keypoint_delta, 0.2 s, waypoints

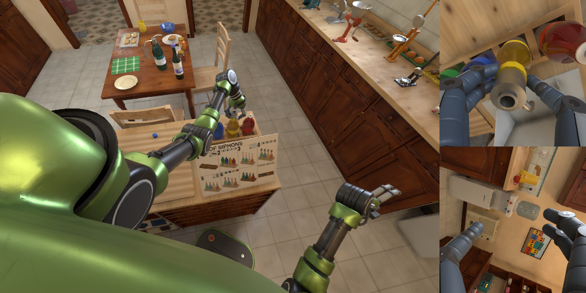R 605 634 165, 94 24 25, 12 -91 41, 80, tips 0 -49 146, 12 48 147, -12 48 147. L 82 719 648, -6 100 3, 94 7 -32, 32, tips 0 24 145, 12 -25 146, -12 -25 146. Base. Camera 934, 0 85 53, 100 0 0

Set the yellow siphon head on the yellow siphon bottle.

R500500500500505499501497503t500501500i500501500m500501500 L501501500503500499495499502t500501500i500498500m500499500 B500500500
